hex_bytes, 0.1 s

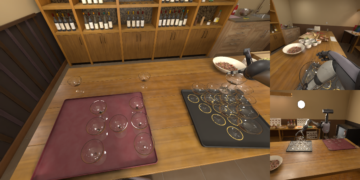R 547 334 440, 2 70 71, 100 0 -3, 81, tips 12 -19 99, 19 97 100, 3 99 100, -11 98 98. Base. Camera 1500, 0 72 69, 100 0 0

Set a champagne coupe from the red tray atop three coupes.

86B7967E98527E37B40008068107FE800800800800800800800800800800800800
